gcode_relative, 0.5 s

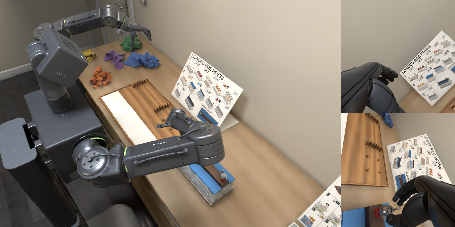R 493 -50 194, 13 -14 -98, 71 71 -1, 24, tips 13 21 105, 20 57 105, 5 57 105, -8 34 56, -17 33 50. L 512 347 452, 20 -2 -98, -98 9 -20, 81, tips 13 10 103, 18 -89 104, 3 -90 105, -11 -90 102, -24 -88 86. Base. Camera 21 -649 1082, 39 58 -71, 83 -55 0

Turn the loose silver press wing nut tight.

T1 G91 G1 X0.5 Y-0.8 Z-3.7 A0.0 B0.0 C0.0 S23.3
T2 G91 G1 X0.0 Y-0.3 Z0.1
